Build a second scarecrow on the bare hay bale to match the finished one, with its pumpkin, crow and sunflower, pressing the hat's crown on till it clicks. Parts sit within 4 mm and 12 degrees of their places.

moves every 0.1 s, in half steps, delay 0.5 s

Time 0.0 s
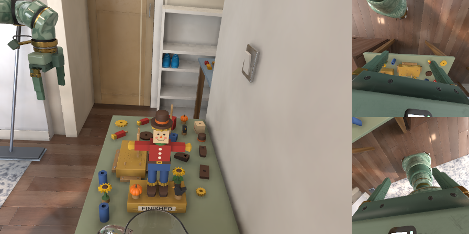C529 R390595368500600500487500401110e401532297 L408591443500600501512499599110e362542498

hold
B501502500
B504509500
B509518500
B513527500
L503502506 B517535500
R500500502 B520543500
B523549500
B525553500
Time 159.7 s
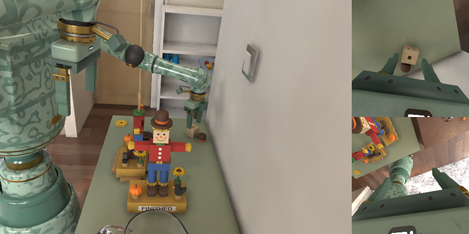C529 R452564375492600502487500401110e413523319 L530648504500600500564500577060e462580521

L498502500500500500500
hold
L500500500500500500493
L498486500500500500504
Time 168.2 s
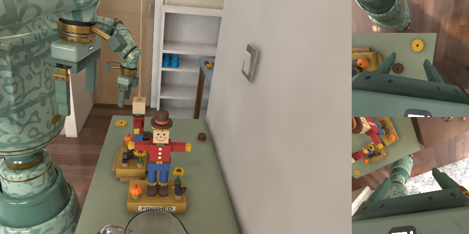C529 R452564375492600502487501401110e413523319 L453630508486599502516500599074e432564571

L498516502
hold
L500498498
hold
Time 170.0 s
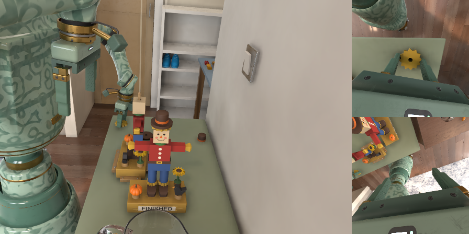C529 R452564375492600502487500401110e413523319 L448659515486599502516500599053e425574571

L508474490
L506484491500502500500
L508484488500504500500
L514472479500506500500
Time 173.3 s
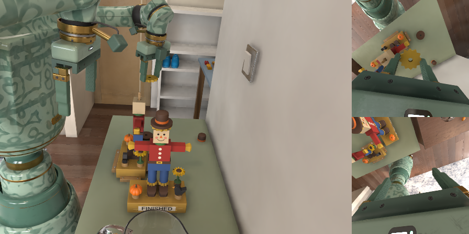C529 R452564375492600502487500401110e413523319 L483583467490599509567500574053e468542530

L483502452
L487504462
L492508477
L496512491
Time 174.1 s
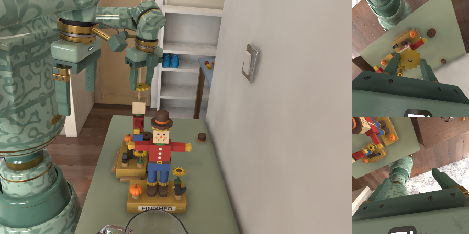C529 R452564375492600502487500401110e413523319 L477584448489599509567501574053e472541513

L500526502500502500500
L498518500
L498508500
hold
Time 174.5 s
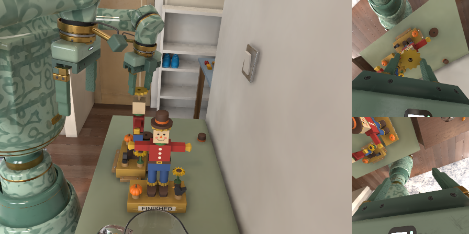C529 R452564375492600502487500401110e413523319 L476587447489599508567501574053e472543512

hold
hold
L500498500500500500513
hold
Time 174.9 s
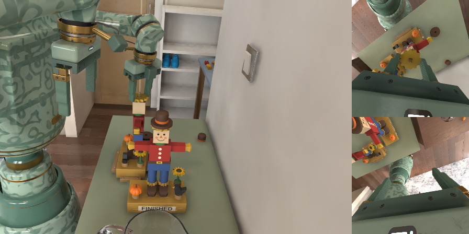C529 R452564375492600502487500401110e413523319 L477593447489599508568501574053e471549512

L498500500
hold
L498496500
L502484500
L504470499
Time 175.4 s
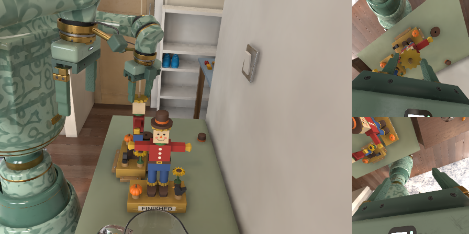C529 R452564375492600502487500401110e413523319 L477593447489599508568501574066e471549512

L505458503
L504454509
L505468526
L507484546500502500503e495496538
L508498574500508500500e490512563
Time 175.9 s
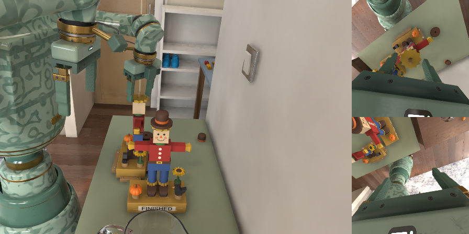C529 R452564375492600502487500401110e413523319 L477592447489599508568501574066e472548512

L509512598500512502500e481520583
L510526608500514502500
L510542606500514500505e465528592
L505560593502516500500
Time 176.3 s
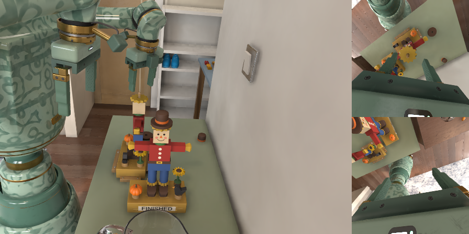C529 R452564375492600502487501401110e413523319 L478584449489599508568501574066e471541515

L502578575502518500504
L502598553502518500500
L499614537500520500500
L496624523500520500500e463600511
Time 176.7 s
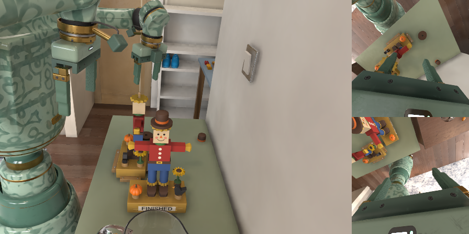C529 R452564375492600502487501401110e413523319 L480587472490599509574502567074e465547537

L495628515500518498500
L494626511500516498500
L496622511500514498500
L496614509500510498500
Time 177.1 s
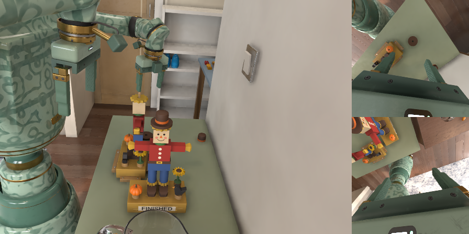C529 R452564375492600502487501401110e413523319 L481603486491599511581501558078e459558546

L496602509
L497574507e472542491
L498546502
L498522500500500498500
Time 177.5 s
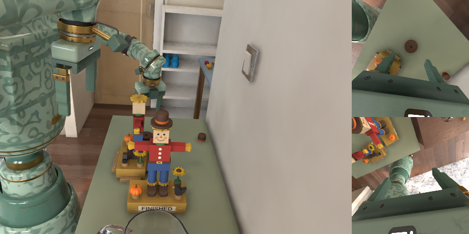C529 R452564375492600502487501401110e413523319 L480631490492599512589501546078e451578547

hold
hold
hold
L502508500
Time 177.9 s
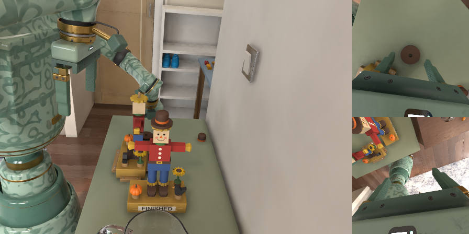C529 R452564375492600502487500401110e413523319 L479653493493599513591501542078e444590545

L502516500
L500518500
L498514500500500498475
L498508500
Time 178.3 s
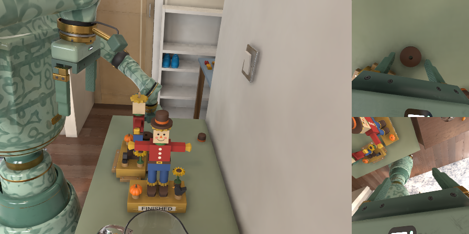C529 R452564375492600502487500401110e413523319 L479656493494599513591500542078e442592545

hold
hold
L500500502500500500494
L500488502
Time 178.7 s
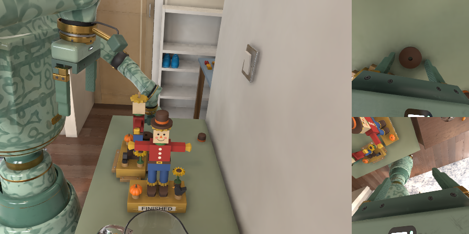C529 R452564375492600502487500401110e413523319 L480658493494599513591500542078e442593544

L500470500
L506446499500502500500
L516426497500504500500
L533412492500506502500
L546402487500510502500
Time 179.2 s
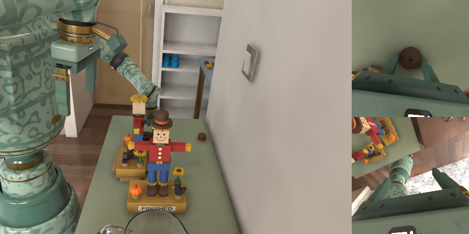C529 R452564375492600502487500401110e413523319 L479659493494599512591500542058e442593544

L554392482500512500500
L551388478502514500500
L540386466502516500500
L530388454500516500500e549432458
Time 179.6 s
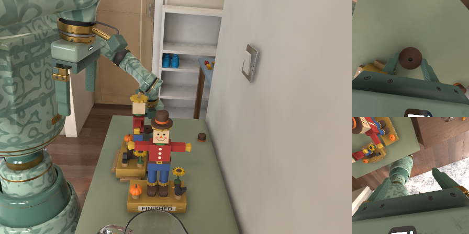C529 R452564375492600502487500401110e413523319 L481648493495599512591499541058e445588546

L513392440500516500500e546430453
L497398429500516500500e543424447
L483406420502516500500e538418442
L473414411500516500500e530412435
